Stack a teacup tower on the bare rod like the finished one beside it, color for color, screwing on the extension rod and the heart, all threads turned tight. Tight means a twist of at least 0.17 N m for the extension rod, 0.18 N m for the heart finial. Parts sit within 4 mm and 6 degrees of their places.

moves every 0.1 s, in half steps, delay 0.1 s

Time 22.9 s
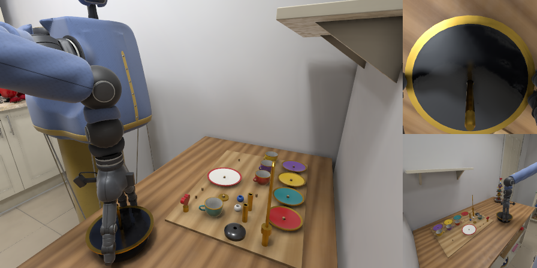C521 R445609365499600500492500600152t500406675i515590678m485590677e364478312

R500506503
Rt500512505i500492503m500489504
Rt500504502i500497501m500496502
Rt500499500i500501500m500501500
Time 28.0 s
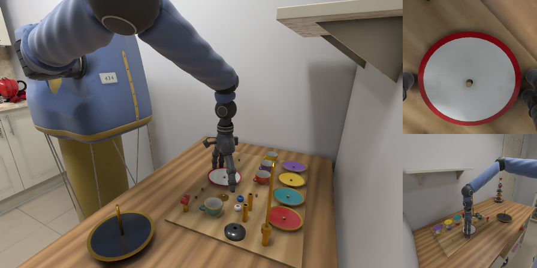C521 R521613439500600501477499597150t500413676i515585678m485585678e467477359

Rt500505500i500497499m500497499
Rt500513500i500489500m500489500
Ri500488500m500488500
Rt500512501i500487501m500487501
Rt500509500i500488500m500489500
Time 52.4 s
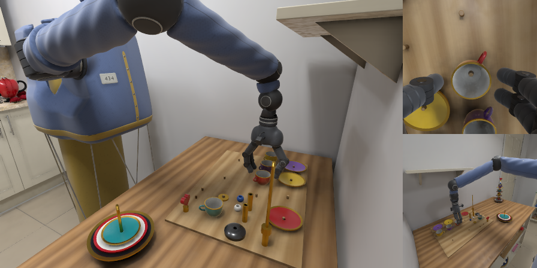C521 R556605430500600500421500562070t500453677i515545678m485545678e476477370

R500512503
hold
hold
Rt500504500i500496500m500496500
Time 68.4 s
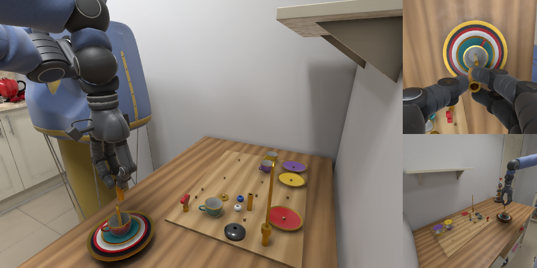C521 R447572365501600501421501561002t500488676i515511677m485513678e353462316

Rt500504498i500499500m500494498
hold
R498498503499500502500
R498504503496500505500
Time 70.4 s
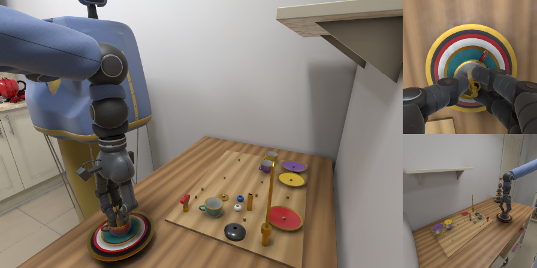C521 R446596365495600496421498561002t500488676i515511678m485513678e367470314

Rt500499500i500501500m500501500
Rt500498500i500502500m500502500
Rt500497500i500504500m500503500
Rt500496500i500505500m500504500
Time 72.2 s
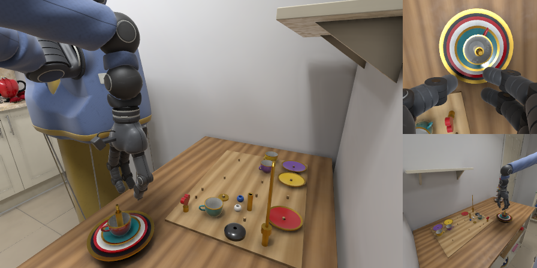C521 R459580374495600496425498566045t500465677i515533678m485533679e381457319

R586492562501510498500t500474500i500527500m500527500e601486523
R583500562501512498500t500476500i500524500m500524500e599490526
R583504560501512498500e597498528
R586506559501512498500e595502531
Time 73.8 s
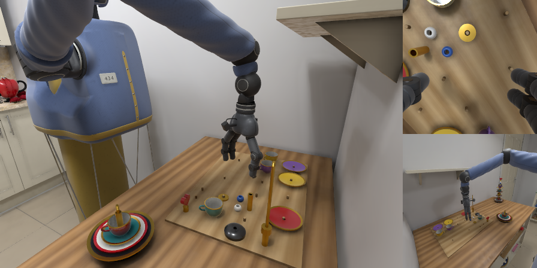C521 R537590420496600500456498590108t500434677i515564678m485564679e461464357

R592514544498514496500e563522562
R592512544498514496500
R594512545498512493500
R592514544498512493500
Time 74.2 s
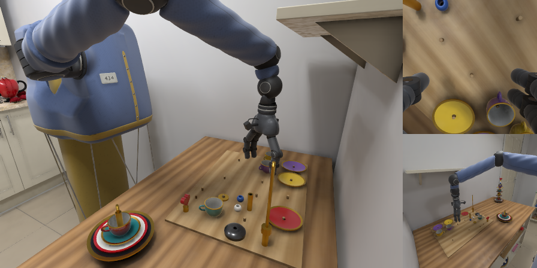C521 R557594430498600499465500594108t500434677i515564678m485564679e475469372

R592514544499512494500
R591514546499512494500
R590514547499512494500e553530585
R590514550499510494500
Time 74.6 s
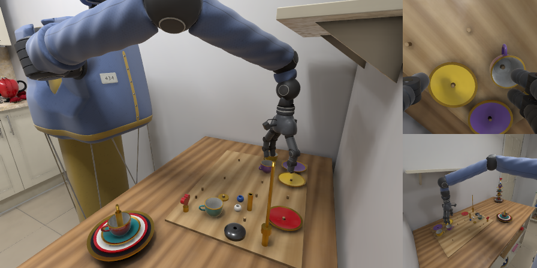C521 R578597440500600500474500597108t500434677i515564678m485564679e487475389

R587516555498510496500
R574522561498510499500
R561524565500508497500
R538524555501506498500
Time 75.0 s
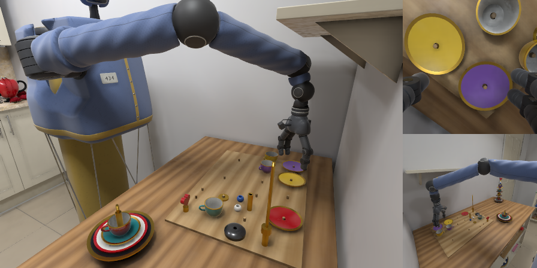C521 R594602453500600500481500598108t500434677i515564678m485564679e497484411

R516516541500504500500
R503508522500502500500
hold
hold
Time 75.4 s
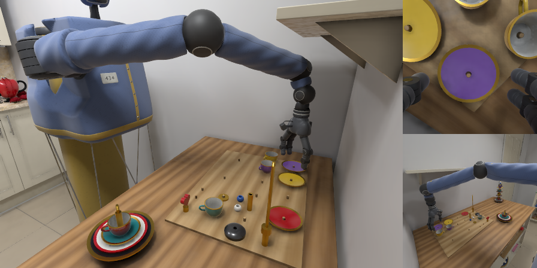C521 R597605458499600500483500599108t500434677i515564678m485564679e500487417

hold
R499498502
R499508502
R498524499500498500500
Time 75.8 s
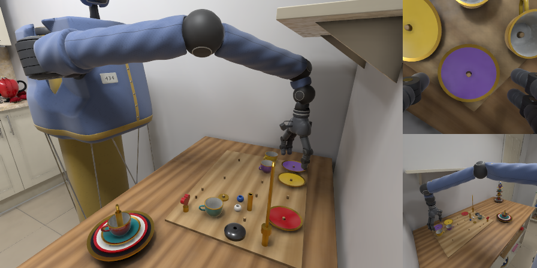C521 R597606458500600500483500599108t500434677i515564678m485564679e500488417

R497532498
R498528499
R499522502
R499514502
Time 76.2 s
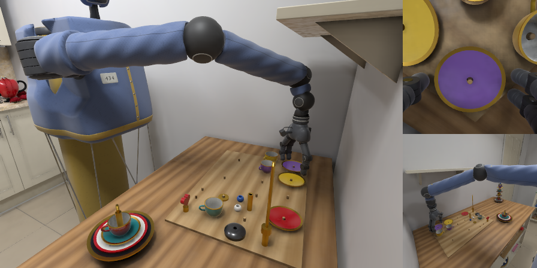C521 R597612458499600500482500598108t500434677i515564678m485564679e500492417

R499508502
hold
Rm500500499
hold
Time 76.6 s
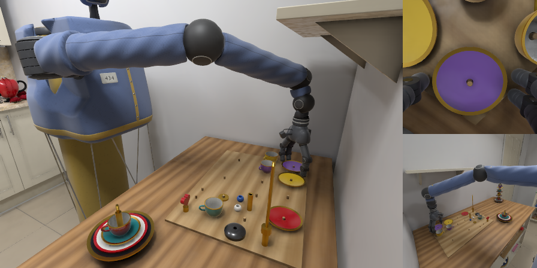C521 R597613458499600501482499598109t500434677i515565678m485565678e500493417

Rt500506500i500495501m500501500
Rt500513500i500487500
Rt500512500
Rt500509500i500487500
Rt500506500i500494501
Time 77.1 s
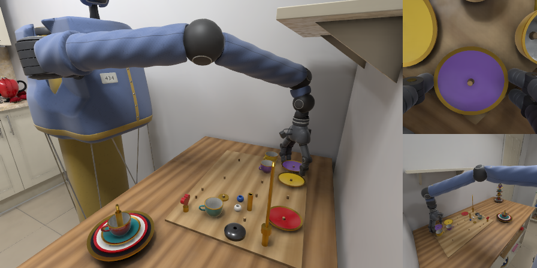C521 R597613458500600501482499598097t500442677i515558677m485566678e500493418

Rt500497500i500497501m500498500
Rt500501500i500494500m500495500
Rt500505500i500491500m500492500
hold
Rt500509500i500490500m500492500
Rm500492500
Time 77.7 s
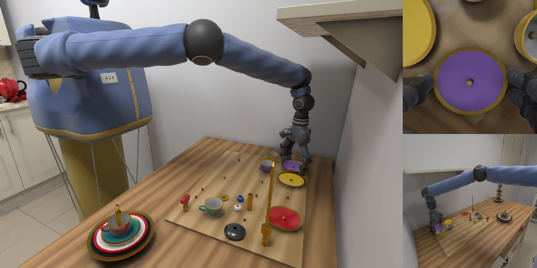C521 R597613458500600501482499598096t500442677i515556677m485563678e500493418

Rt500509500i500490500
Rm500491500
hold
R496500499
R496498499
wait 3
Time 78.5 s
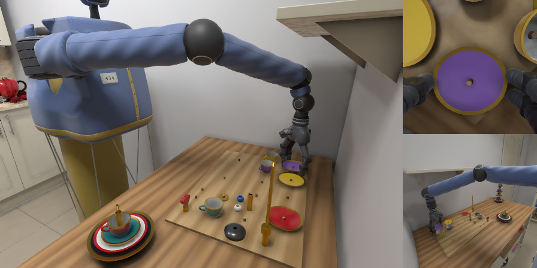C521 R597613458500600501483499598095t500442677i515556677m485563678e500493417

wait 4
R498496499
R498494499
R497494500t500510499i500488500m500493500
hold
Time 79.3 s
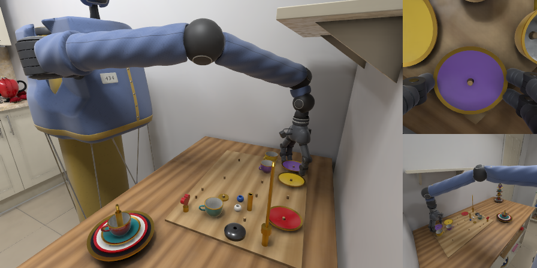C521 R597613458500600500482500598091t500442677i515556678m485557678e500493417

hold
hold
hold
R497486500e501492506
R497476500
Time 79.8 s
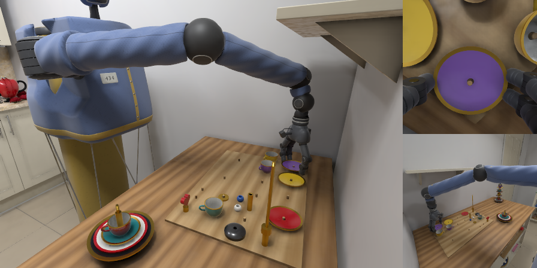C521 R597612458500600500482500598091t500443676i515556678m485557678e500491417

R497470500
R496470502
R494460501499500494500
R487450500496500489500
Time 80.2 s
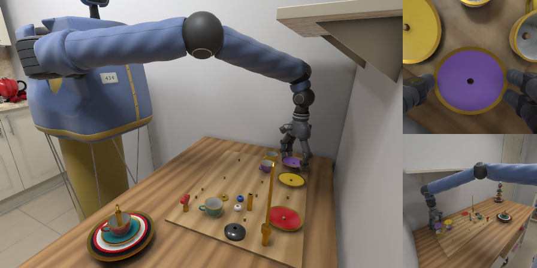C521 R596605458501600500482500598091t500443676i515556678m485557678e499486415

R462442490494500488500
R434442484494500488500
R413452472e456452407
R401468468e455464412
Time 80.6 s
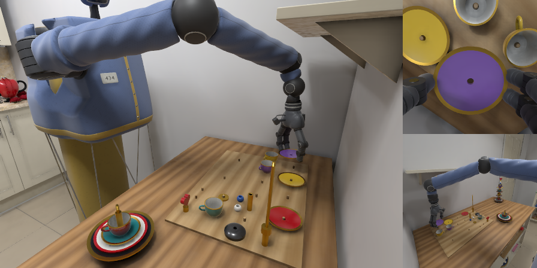C521 R587595455510599496483506598091t500443676i515556678m485557678e491474398

R397482463502500504500e455478414
R397486463502500507500
R398490461503500510500
R398490458504500511500
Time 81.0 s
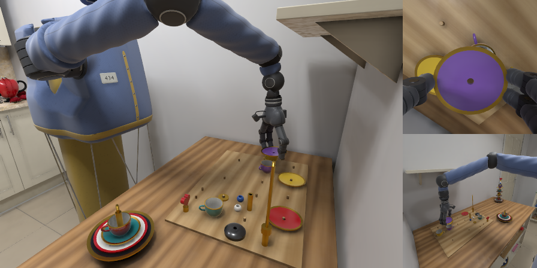C521 R565591447509600497482505598091t500443676i515556678m485557678e480469379

R398492458506500512500e448494427
R399492457504500511500
R403490455503500510500e443488433
R404488453504500508500e439462445
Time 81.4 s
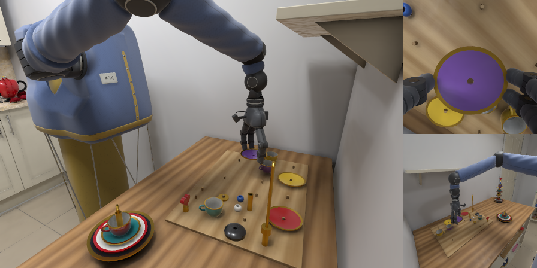C521 R543589437503600500482501598091t500443676i515556678m485557678e468467363

R403490452e433458445
R403488449e430474440
R403488445e427488438
R405488443
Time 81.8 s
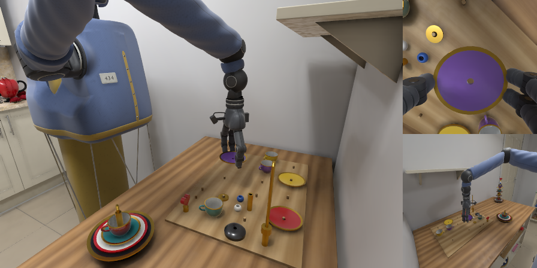C521 R522587426501600501482499598091t500443676i515556678m485557678e452459350

R407488443
R410486443
R412486441e411492445
R411486438e405492449
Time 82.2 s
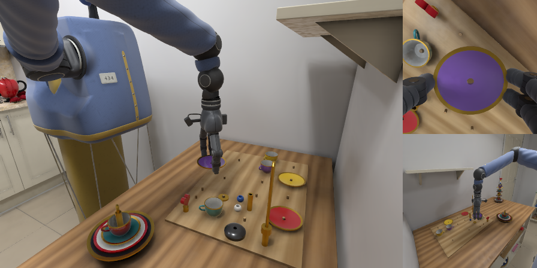C521 R502584413501600501482499598091t500443676i515556678m485557678e432458336

R412486437e401498451
R414486435e396504452
R416488432e390504455
R417488430
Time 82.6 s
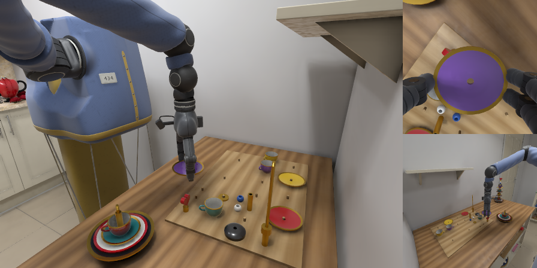C521 R484582399501600501482499598091t500443676i515556678m485557678e409457325

R419490432
R420492430
R419496429e380518472
R420498430
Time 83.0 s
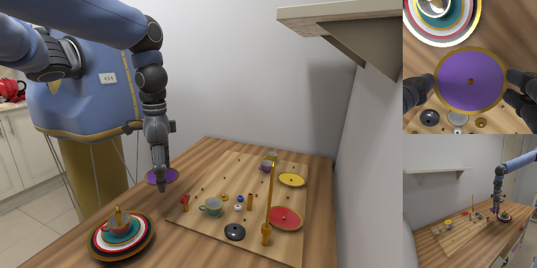C521 R466581383501600501482499598091t500443676i515556678m485557678e382461318

R421500436
R426502439
R440502453
R456504468e438520498
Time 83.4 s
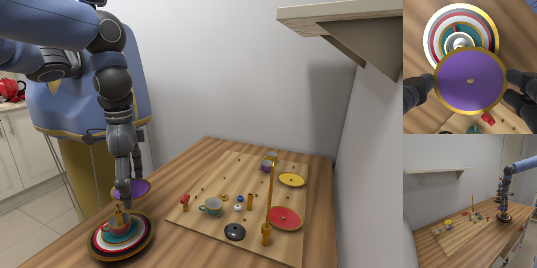C521 R449581369501600502482499598091t500443676i515556678m485556678e358468314

R478500486
hold
hold
hold
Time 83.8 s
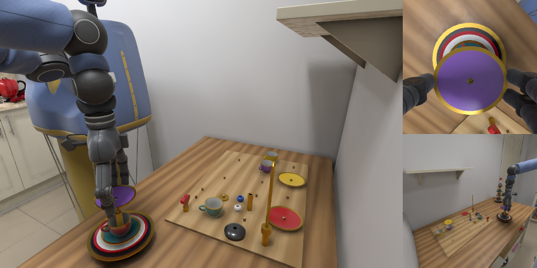C521 R445582365500600501482499598091t500443676i515556678m485557678e355469314

R499506502497500500500
R499512502
R500512503
R500510503
